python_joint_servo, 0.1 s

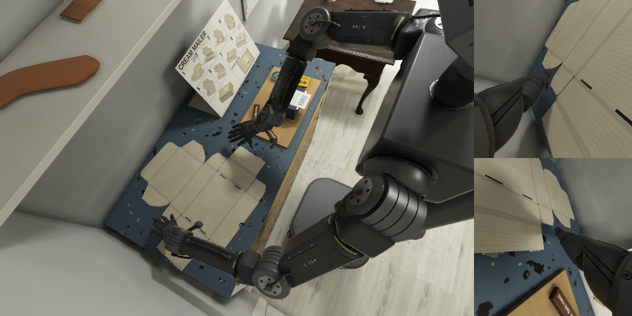R joints 78 13 -125 89 27 -48 79, 504 1 846, 8 -19 -98, 83 55 -4, 25, tips 46 87 63, 23 121 81, 4 129 85, -15 122 82, -33 104 71. L joints 23 40 -12 62 45 -47 -25, 567 475 844, 0 20 -98, -98 19 4, 24, tips 47 -87 63, 22 -118 85, 3 -129 85, -15 -122 82, -34 -103 71. Torso joints 833. Base. Camera 203 396 1759, 31 -29 -91, -86 -49 -14
right.servo_j([1.354, 0.226, -2.189, 1.559, 0.474, -0.842, 1.386])
right.gripper.move(0.025)
right.move_thumb(0.046, 0.087, 0.063)
right.move_index(0.023, 0.121, 0.081)
right.move_middle(0.004, 0.129, 0.085)
right.move_ring(-0.015, 0.122, 0.082)
right.move_little(-0.033, 0.104, 0.071)
left.servo_j([0.398, 0.694, -0.216, 1.080, 0.781, -0.824, -0.441])
left.gripper.move(0.024)
left.move_thumb(0.047, -0.087, 0.063)
left.move_index(0.022, -0.118, 0.085)
left.move_middle(0.003, -0.129, 0.085)
left.move_ring(-0.015, -0.122, 0.082)
left.move_little(-0.034, -0.103, 0.071)
torso.move(0.833)
base.move(0.000, 0.000, 0.000)

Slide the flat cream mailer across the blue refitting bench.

right.servo_j([1.357, 0.251, -2.189, 1.594, 0.449, -0.852, 1.402])
right.move_thumb(0.047, 0.088, 0.063)
right.move_index(0.022, 0.121, 0.082)
right.move_little(-0.034, 0.104, 0.071)
left.servo_j([0.367, 0.705, -0.210, 1.143, 0.757, -0.838, -0.398])
left.move_index(0.023, -0.120, 0.082)
base.move(0.014, 0.020, 0.036)
